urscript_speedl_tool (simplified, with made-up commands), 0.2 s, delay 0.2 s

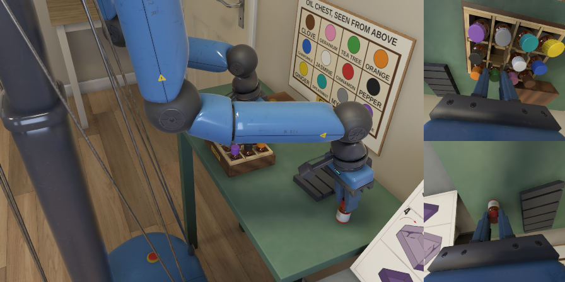R 287 595 587, 19 98 8, -38 0 93, 20. L 107 585 835, 19 98 8, -38 0 93, 25. Base. Camera 657, -1 59 81, 100 1 0

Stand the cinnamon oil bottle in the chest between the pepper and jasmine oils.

right: speedl(in_tool([-0.016, 0.000, -0.089, 0.00, 0.00, 0.00]), a=5)
right: rq_move(254)
left: speedl(in_tool([-0.025, 0.009, -0.078, -0.02, 0.00, -0.04]), a=5)
left: rq_move(129)
set_base([0.000, 0.000, 0.00])
